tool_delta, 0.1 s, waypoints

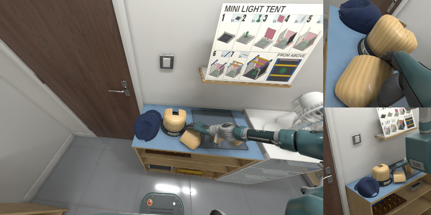R 207 652 331, -18 98 7, -74 -18 65, 96, tips 14 -16 120, 21 109 121, 4 106 126, -13 107 122, -28 103 103. Base. Camera 707, 0 75 66, 100 0 0

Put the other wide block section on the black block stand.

R522501505497498516499t501512502i500496501m500490501r500495501l500502500 B500500500
